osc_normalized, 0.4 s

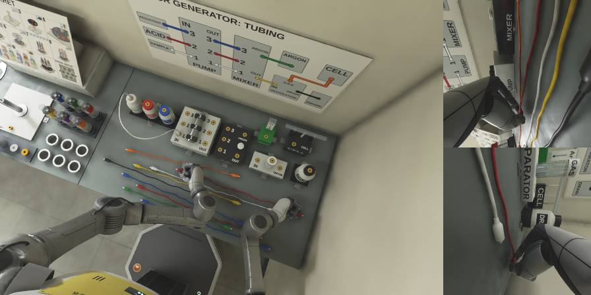R 492 -453 20, 0 -82 -58, 100 0 0, 0, tips 17 39 134, 17 61 136, 7 47 74, -11 43 65. L 486 62 21, -1 82 -57, -100 0 0, 0, tips 17 -40 135, 17 -61 136, 7 -48 72, -11 -44 63. Base. Camera 372 -164 1231, 22 8 -97, 35 -94 0

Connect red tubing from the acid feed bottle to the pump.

[-0.005, 0.010, 0.103, 0.000, 0.000, 0.000, 1.00, -0.007, -0.068, 0.035, -0.012, 0.071, 0.041, 0.000, 0.001, -0.023, 0.000, 0.007, -0.018, -0.002, -0.005, 0.100, 0.000, 0.000, 0.000, 1.00, -0.009, 0.068, 0.037, -0.016, -0.066, 0.038, 0.000, -0.004, -0.017, 0.000, -0.010, -0.014, 0.000, 0.000, 0.000]
